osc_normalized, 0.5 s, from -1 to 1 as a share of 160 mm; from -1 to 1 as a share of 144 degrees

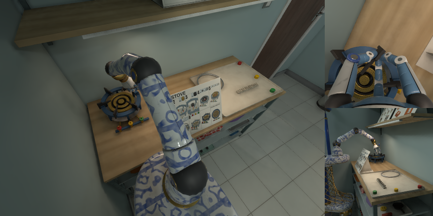R 683 -34 960, 22 -43 -88, -97 0 -24, 3, tips 0 -13 146, 2 6 143, -8 4 146. Base. Camera 8 117 1600, 55 -28 -79, -46 -89 0

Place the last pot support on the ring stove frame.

[0.002, -0.002, -0.010, -0.001, 0.002, 0.001, 0.90, 0.000, 0.000, 0.000, 0.000, 0.000, 0.000, -0.001, 0.002, 0.007, 0.000, 0.000, 0.000]
